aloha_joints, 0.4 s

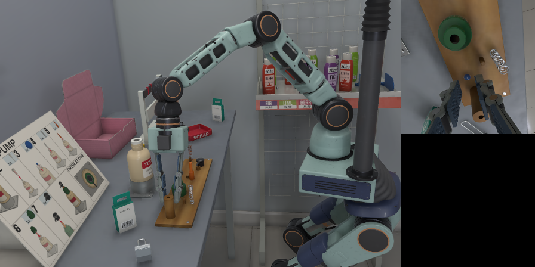R joints -26 35 33 84 -7 55 -48, 377 482 52, -6 26 -96, -97 -25 0, 25. Torso joints 219. Base. Camera -109 1242 574, 42 -83 -37, -90 -42 -7
[-0.457, 0.616, 0.575, 1.468, -0.130, 0.965, -0.845, 0.18, 0.219, 0.000, 0.000, 0.000]

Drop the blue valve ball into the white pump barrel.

[-0.467, 0.639, 0.567, 1.478, -0.140, 0.933, -0.839, 0.18, 0.219, 0.000, 0.000, 0.000]
